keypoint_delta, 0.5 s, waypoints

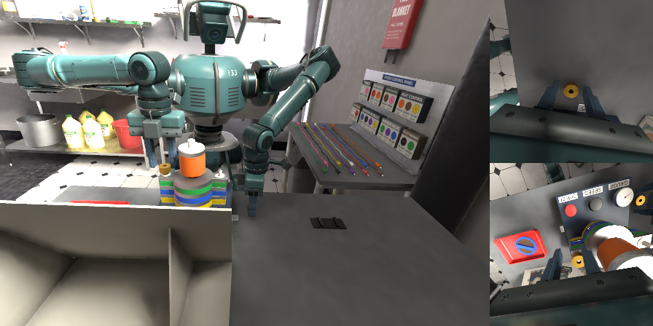R -183 259 500, 1 100 2, 100 -1 1, 35. L 41 414 547, 0 100 -1, -7 -1 -100, 46. Base. Camera 1253, 2 45 89, 100 -5 0

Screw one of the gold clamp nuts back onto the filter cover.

R475499478503500500494501499 L499500500500500500500500500 B500500500
